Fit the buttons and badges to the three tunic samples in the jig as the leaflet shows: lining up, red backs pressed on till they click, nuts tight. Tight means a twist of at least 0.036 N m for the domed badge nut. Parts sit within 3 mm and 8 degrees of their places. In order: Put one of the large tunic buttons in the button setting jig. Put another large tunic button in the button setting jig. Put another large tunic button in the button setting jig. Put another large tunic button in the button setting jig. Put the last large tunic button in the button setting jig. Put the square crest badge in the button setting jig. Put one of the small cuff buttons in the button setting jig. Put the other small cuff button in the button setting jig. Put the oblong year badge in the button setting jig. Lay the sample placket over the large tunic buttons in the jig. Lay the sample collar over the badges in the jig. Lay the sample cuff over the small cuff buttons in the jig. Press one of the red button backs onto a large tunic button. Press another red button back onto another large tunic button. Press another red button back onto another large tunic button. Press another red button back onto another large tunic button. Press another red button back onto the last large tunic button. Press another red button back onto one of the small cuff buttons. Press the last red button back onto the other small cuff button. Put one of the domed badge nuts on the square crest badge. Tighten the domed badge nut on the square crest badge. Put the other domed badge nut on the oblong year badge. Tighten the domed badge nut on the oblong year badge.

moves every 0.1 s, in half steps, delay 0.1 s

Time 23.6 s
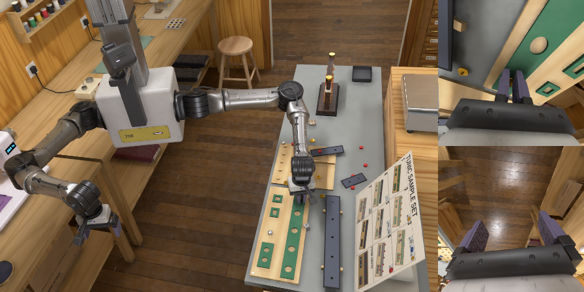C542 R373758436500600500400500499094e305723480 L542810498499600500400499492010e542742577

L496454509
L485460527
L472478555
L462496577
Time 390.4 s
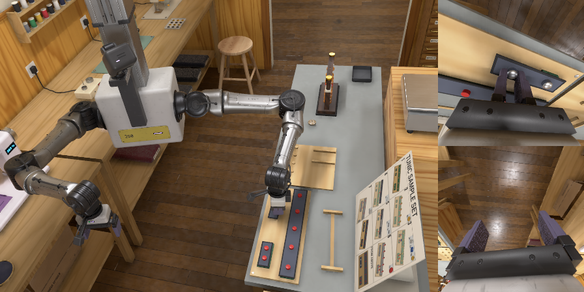C542 R373758436500600500400500499094e305723480 L518809485500600500510500599017e541743561

L499500498500532500500
L500500500500520500500
L500500500500508500500
hold
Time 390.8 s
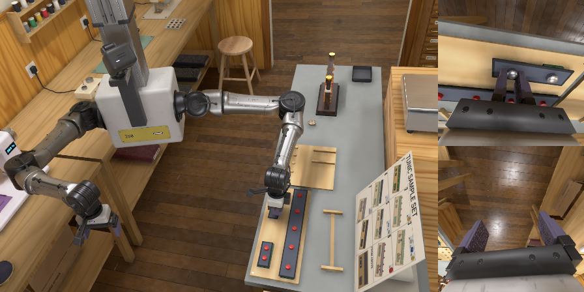C542 R373758436500600500400500499094e305723480 L518809485500600500531500595017e541744561

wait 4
L500500500500500500510
L500500500500500500506
hold
hold
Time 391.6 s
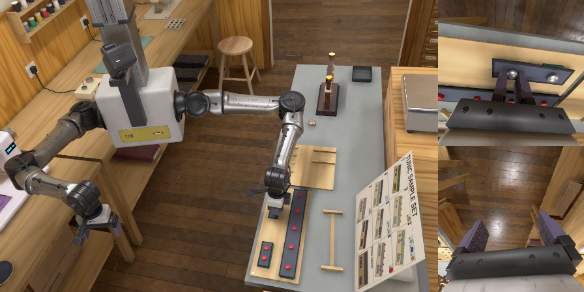C542 R373758436500600500400500499094e305723480 L518809485500600501532500595017e541744561

hold
hold
hold
hold
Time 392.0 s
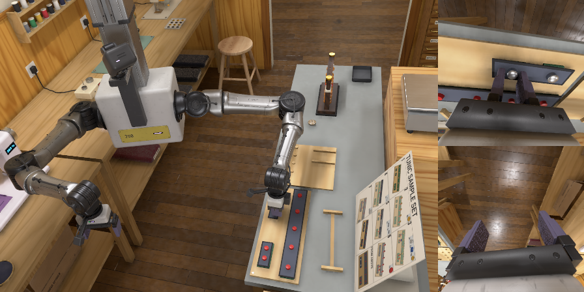C542 R373758436500600500400500499094e305723480 L518809485500600501532500595022e541744561

L500494500500500500540
L500482500500500500540
L502462500500500500540
L502442500500500500540
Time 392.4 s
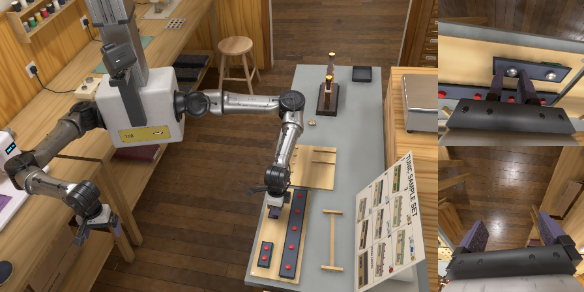C542 R373758436500600500400500499094e305723480 L518806485500600501532500595032e541743561

L500426500500500500540
L500414500500500500540
L500406500500500500539
L500400500
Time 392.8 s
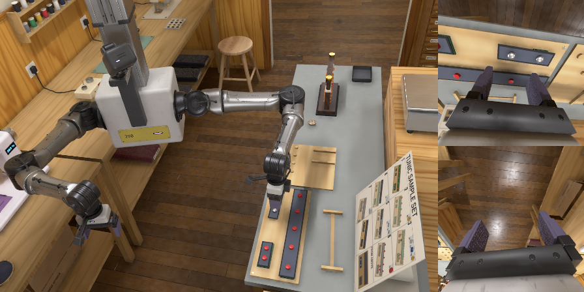C542 R373758436500600500400500499094e305723480 L518789485500600500532500595068e542739563

L500404500
L500418500
L500440500
L499466498
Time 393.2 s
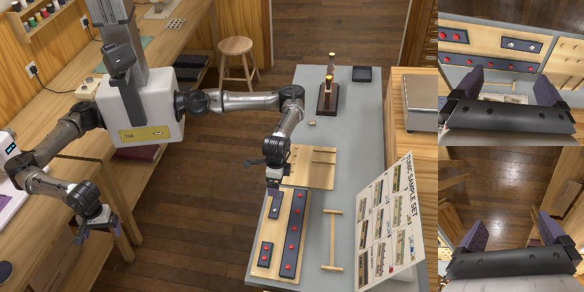C542 R373758436500600500400500499094e305723480 L518770485500600500532500595094e542737562

L498486500
L500496500
hold
hold
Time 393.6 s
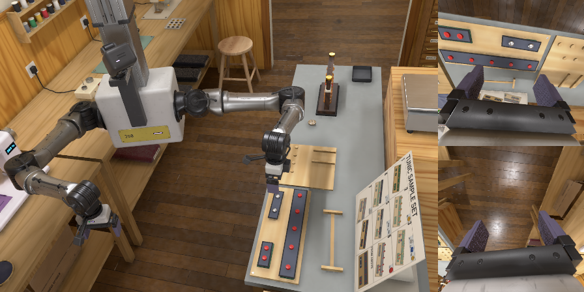C542 R373758436500600500400500499094e305723480 L518767485500600500532500595094e542737561

hold
hold
hold
hold
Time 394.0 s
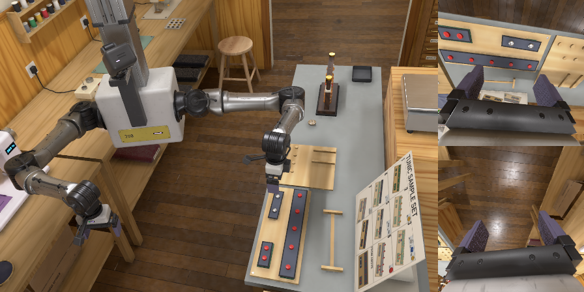C542 R373758436500600500400500499094e305723480 L518767485500600500532500595094e542737561

hold
hold
hold
hold
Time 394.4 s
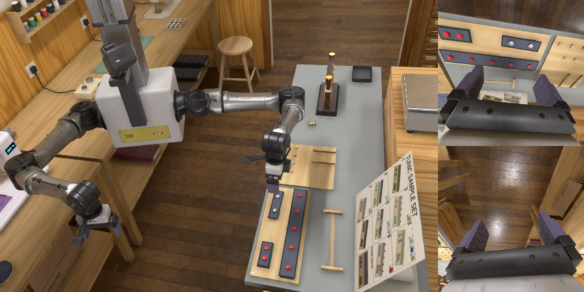C542 R373758436500600500400500499094e305723480 L518767485500600500532500595094e542737561

done
